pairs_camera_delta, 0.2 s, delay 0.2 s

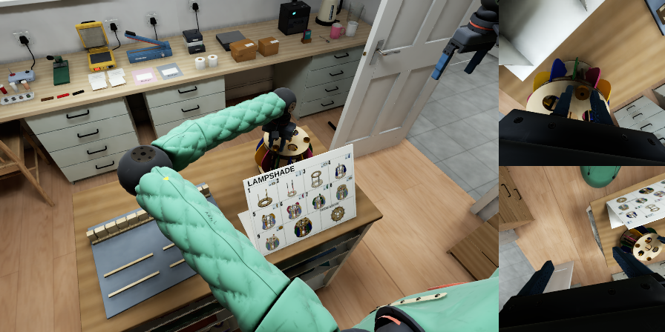R 588 -272 829, -3 65 76, -95 21 -23, 110. L 102 -75 1096, -3 65 76, -88 -38 29, 33. Base. Camera 970, 3 -65 -76

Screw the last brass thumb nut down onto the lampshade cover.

R: position x=+0 y=+0 z=+0 rotation rx=+0.0 ry=+0.1 rz=+0.0 | L: position x=+0 y=+0 z=+0 rotation rx=+1.6 ry=-33.4 rz=-38.7 | base forward=+0 left=+0 turn_left=+0.0
